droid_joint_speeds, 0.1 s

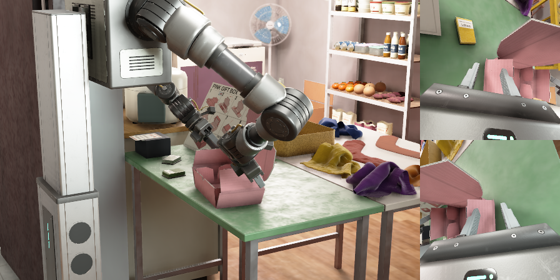R joints 47 36 -113 111 25 -52 -77, 444 -110 109, 62 37 -69, 0 -88 -47, 47. L joints 53 51 -104 97 -3 -11 -77, 506 223 109, 46 -56 -69, -30 -83 47, 47. Torso joints 889. Base. Camera -597 -1702 707, 47 85 -24, 88 -48 0

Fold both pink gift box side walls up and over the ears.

[-0.07, -0.37, 0.12, -0.31, -0.15, -0.10, 0.12, 0.51, -0.13, -0.28, 0.04, -0.01, 0.06, -0.29, 0.00, 0.51, 0.001, 0.000, 0.000, 0.00]
